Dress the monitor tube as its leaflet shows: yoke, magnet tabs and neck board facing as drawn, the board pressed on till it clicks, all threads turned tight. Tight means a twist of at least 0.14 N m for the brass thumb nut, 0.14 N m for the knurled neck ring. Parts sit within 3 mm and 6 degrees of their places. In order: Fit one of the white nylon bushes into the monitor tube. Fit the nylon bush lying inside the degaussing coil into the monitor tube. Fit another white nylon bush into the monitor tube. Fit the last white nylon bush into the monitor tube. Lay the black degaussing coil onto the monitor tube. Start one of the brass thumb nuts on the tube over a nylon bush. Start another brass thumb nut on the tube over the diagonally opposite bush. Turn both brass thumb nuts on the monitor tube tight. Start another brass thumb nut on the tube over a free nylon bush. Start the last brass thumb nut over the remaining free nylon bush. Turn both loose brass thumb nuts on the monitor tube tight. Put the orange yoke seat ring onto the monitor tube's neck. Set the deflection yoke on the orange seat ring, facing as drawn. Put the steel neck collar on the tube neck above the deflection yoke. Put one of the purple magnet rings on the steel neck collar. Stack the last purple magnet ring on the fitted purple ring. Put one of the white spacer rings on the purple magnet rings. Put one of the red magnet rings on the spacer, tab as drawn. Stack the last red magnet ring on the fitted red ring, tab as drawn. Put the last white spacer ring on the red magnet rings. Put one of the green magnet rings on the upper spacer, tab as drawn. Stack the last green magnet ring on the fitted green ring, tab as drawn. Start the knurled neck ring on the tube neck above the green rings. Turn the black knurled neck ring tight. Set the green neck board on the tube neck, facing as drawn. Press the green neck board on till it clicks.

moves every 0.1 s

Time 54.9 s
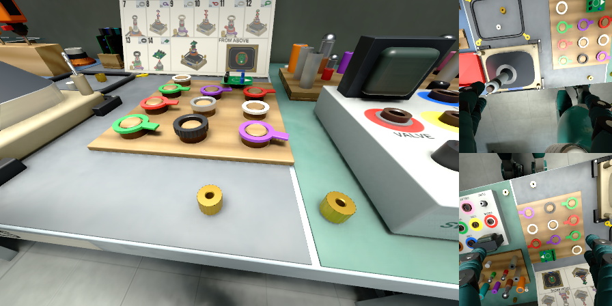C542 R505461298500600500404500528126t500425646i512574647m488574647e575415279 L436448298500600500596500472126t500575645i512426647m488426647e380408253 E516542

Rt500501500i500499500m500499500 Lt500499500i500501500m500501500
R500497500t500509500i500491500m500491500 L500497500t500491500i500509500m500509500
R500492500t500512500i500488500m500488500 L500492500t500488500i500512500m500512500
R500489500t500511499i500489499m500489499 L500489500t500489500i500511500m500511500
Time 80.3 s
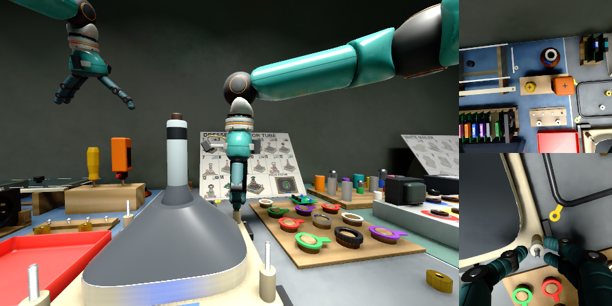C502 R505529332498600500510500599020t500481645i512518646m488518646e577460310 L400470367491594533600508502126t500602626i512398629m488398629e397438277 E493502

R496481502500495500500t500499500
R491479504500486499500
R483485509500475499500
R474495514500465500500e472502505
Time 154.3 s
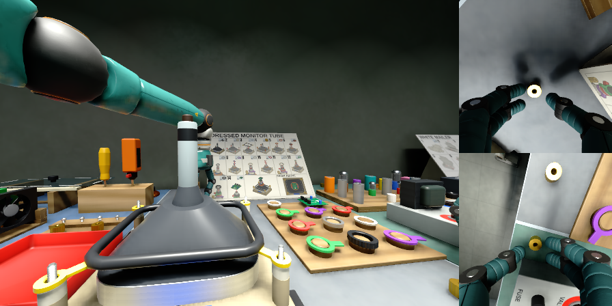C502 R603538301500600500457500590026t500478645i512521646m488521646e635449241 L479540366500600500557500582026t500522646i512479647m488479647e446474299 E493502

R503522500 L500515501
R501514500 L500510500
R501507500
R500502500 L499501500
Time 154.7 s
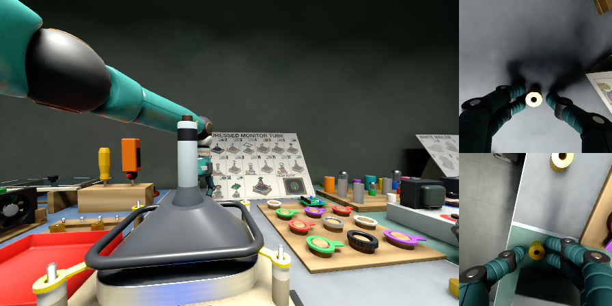C502 R604545301500600500457501590026t500478645i512521646m488521646e635450244 L479544366500600500557500582026t500522646i512479647m488479647e447477299 E493502

L500500500
Rt500504500i500496500m500497500 Lt500496500i500505500m500505500
Rt500505500m500496500 Lt500495500
Rt500505500i500496500m500496500 Lt500495500i500506500m500506500
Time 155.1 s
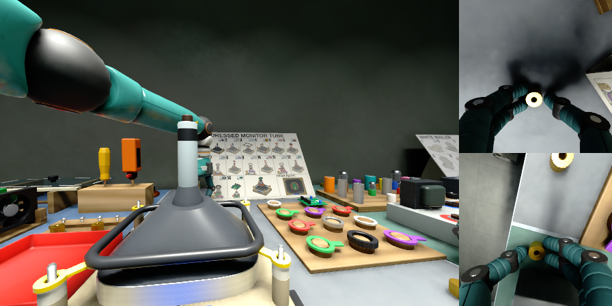C502 R603545301500600500457500590019t500482645i512518646m488518646e635450244 L479544366500600500557500582018t500519645i512483647m488483647e447477299 E493502

Rt500505500i500496500m500496500 Lt500495500i500506500m500506500
Rt500505500i500496500m500496500 Lt500495500
Rt500501500i500496500m500496500 Lt500497499i500503499m500503499
Rt500502499i500499499m500498499 Lt500492496i500505497m500506497
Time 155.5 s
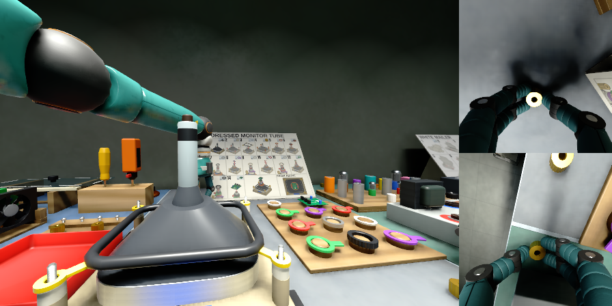C502 R603545301500600500457500590014t500484646i512515647m488515647e635450244 L479544366500600500557500582012t500516646i512487647m488487647e447477299 E493502

Rt500507497i500496498m500495498 Lt500488495i500509496m500509496
Rt500513495i500493497m500492497 Lt500488495m500509496
Rt500513495i500492497 Li500509496m500509496
Ri500491497m500491497 Lm500510496
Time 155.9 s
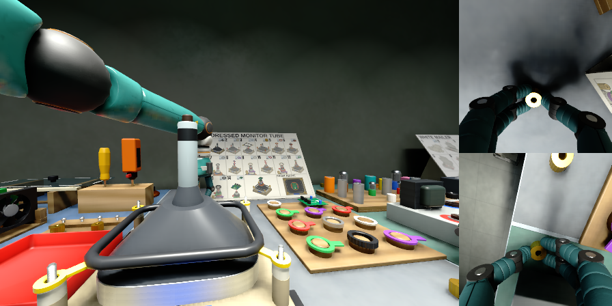C502 R603545301500600500457500590010t500487645i512514646m488515646e635450244 L479544366500600500557500582009t500514645i512488646m488487646e447477299 E493502

Rm500490497 Li500509497
Ri500490497
hold
hold
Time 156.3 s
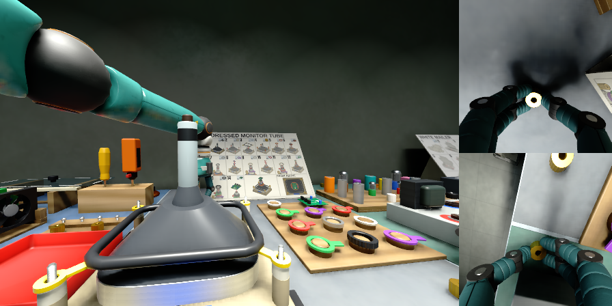C502 R603545301500600500457500590010t500487645i512514646m488514646e635450244 L479544366500600500557500582009t500514645i512488646m488488646e447477299 E493502

R500491500 L500491500
R498482501500498500500 L498481499500498500500
R490479503500488500500 L489471492500488500500
R482482505500477500500 L481468484500478500500
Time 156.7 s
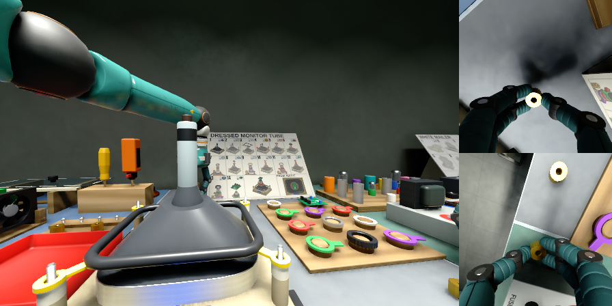C502 R601538302500600500447500585010t500487645i512514646m488514646e635449243 L475535364500600500547500588009t500514645i512488646m488488646e441472300 E493502

R476484507500471500500 L478468474500474500500
R475486507500470500500 L481473464500473499500
R474487507499468500500 L483475456500470499500
R471486509499465500500 L485476449500467500500
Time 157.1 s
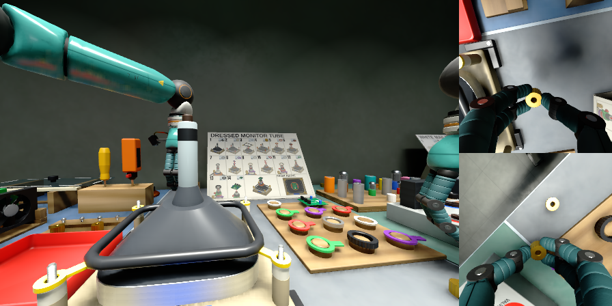C502 R589532305500600499414501550010t500487645i512514646m488514646e634451249 L467523348500600501505499600009t500514645i512488646m488488646e418461295 E493502

R468485510500463500500e498503515 L486478444499465500500e457475477
R467486509500462500500e494507526 L488482441499465499500e461477474
R464486509500459500500e490507533 L490485439499465499500e466480474
R465485512501461500500e488502532 L492487439499465499500
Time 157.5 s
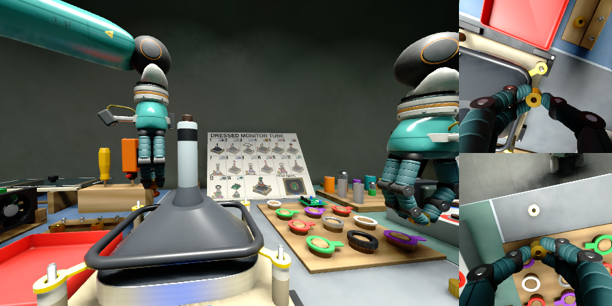C502 R575526309500600500400500496010t500487645i512514646m488514646e632453261 L462516322500600501454499589009t500514645i512488646m488488646e400451284 E493502

R468489511500462500500e486504532 L493494438499464500500
R467489510500462500500e485505532 L496496438499464500500
R467490509500463500500e482504532 L499501441499467499500
R467490510500463500500 L501505446499470499500
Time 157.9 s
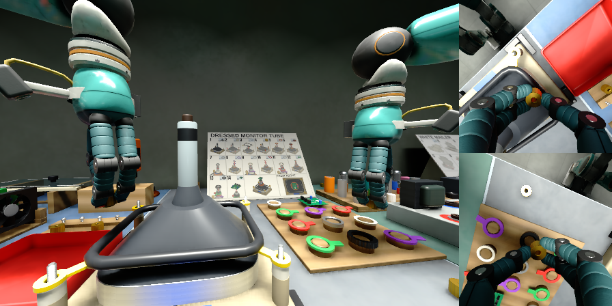C502 R561521314501600500418500442010t500487645i512514646m488514646e625455274 L460515295500600501417499555009t500514645i512488646m488488646e390445274 E493502

R466490510500462500500 L502507457499478500500
R466490511500462500500 L502506471499490500500
R466492510500462500500 L502505483
R466493510500462500500e474502527
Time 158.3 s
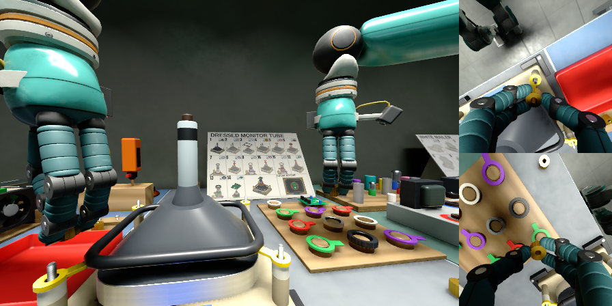C502 R546517318501600500463500407010t500487645i512514646m488514646e615457288 L460517284500600501410499543009t500514645i512488646m488488646e388444272 E493502

R466493510500463500500e473500525
R466493510500463501500e471502524
R466494510500462501500e471503522
R465496511500462500500e468503522
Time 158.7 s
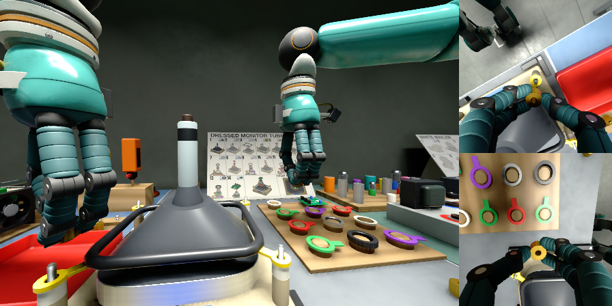C502 R531515323500600499519499402010t500487645i512514646m488514646e603457298 L461517284500600500410500543009t500514645i512488646m488488646e388444272 E493502

R465498511500462500500e467504521
R465498511500462500500e467504518
R467501509500465500500e470505515
R470503508500469501500e473505512
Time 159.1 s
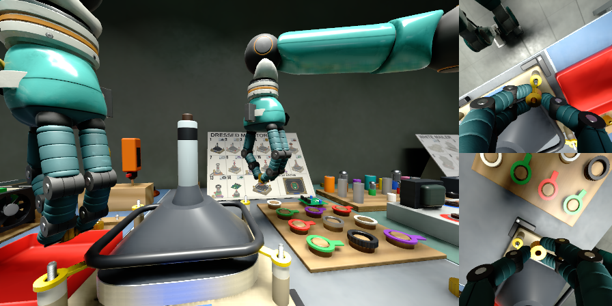C502 R516514327501600499567499426010t500487645i512514646m488514646e588459307 L461517284500600500410500543009t500514645i512488646m488488646e388444272 E493502

R474505508500478501500
R479508507501490500500
R486507504
R494503501
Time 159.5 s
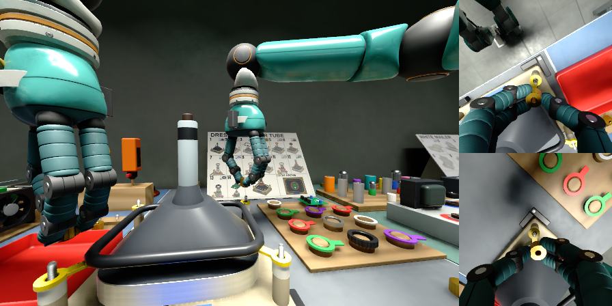C502 R508517330501600500577499437010t500487645i512514646m488514646e580461310 L461517284500600500410500543009t500514645i512488646m488488646e388444272 E493502

hold
hold
R502506505 L497506497
R504512509 L495512494
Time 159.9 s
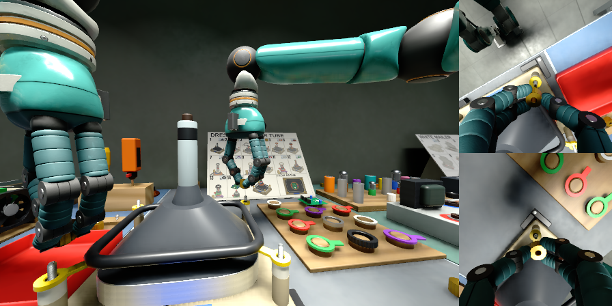C502 R508519331501600500577500436010t500487645i512514646m488514646e579462310 L460519283500600500410500543009t500514645i512488646m488488646e388444272 E493502

R503514506 L496514495
R501513502 L499512498
R500511500 L500510500
R500508500 L500508500
